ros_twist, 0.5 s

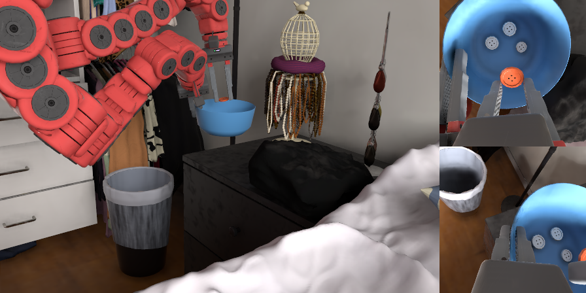R 651 144 718, 44 49 -75, 85 -49 18, 7. L 694 76 771, 9 -14 -99, 82 -54 16, 28. Camera -12 -865 1005, 57 76 -31, 81 -59 2

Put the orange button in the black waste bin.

right_twist: {linear: {x: 0.001, y: -0.002, z: 0.000}, angular: {x: 0.00, y: 0.00, z: 0.00}}
right_gripper: {position: 0.000}
left_twist: {linear: {x: 0.002, y: 0.002, z: 0.000}, angular: {x: -0.01, y: -0.01, z: 0.00}}
left_gripper: {position: 0.017}
